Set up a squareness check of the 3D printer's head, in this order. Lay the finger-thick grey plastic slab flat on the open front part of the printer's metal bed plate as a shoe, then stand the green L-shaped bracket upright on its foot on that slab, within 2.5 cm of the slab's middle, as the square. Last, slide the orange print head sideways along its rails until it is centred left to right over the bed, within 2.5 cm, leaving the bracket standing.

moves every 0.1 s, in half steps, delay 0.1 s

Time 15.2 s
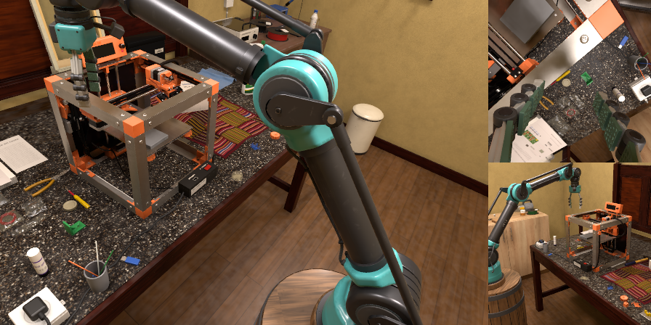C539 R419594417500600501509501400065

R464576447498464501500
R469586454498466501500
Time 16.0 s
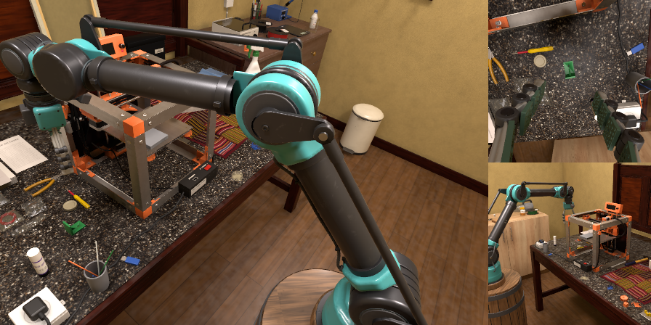C539 R405631398500600500558500418065

R482596473500464500500
R480596473500464500500
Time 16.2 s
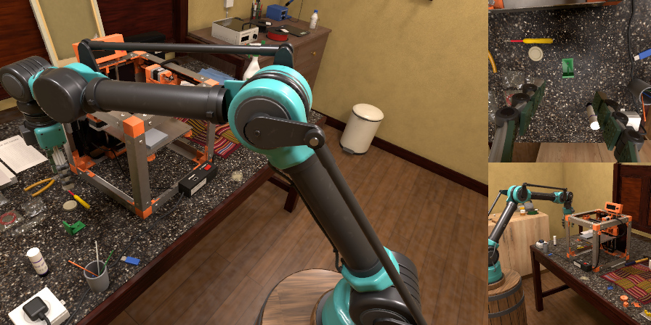C539 R403642395500600500568500426065

R482592474500468500500
R485582476500472500500
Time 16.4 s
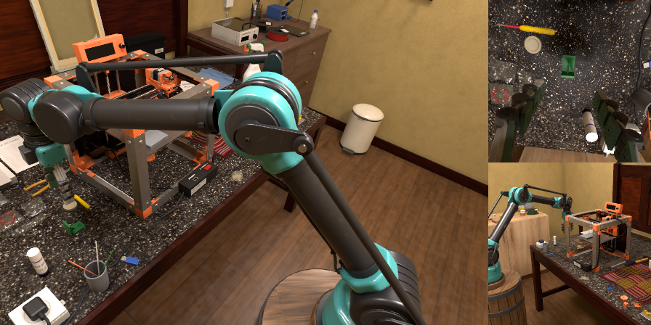C539 R401653393500600500577500436065

R490560482500478500500
R493536487500486500500
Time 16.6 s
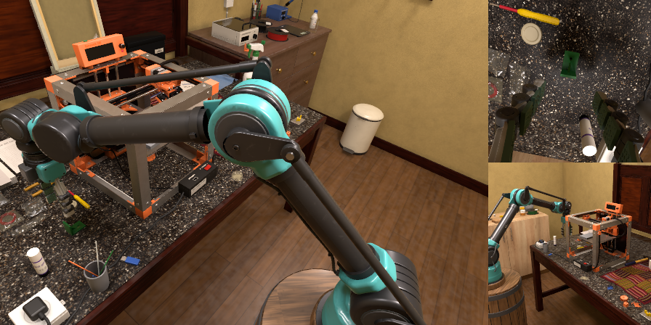C539 R399663390500600501583500445065

R498514494
R501500497498498501500
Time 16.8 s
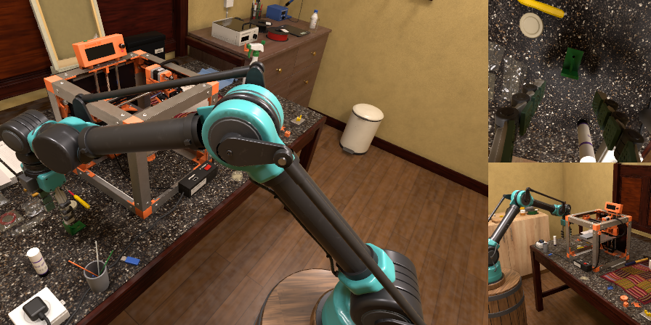C539 R398667389500600501586500450065

hold
R502496499500500500500
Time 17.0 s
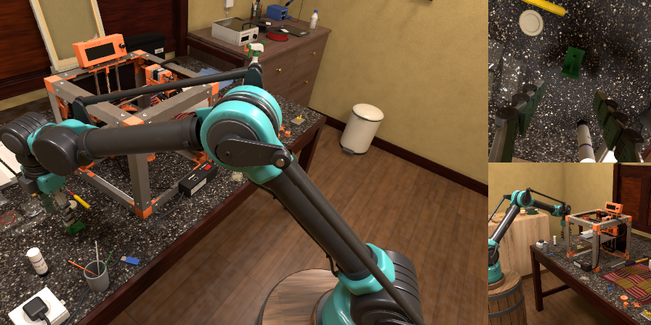C539 R398668389500600500587500450065

R502498499500500500497
R503506503500502500500
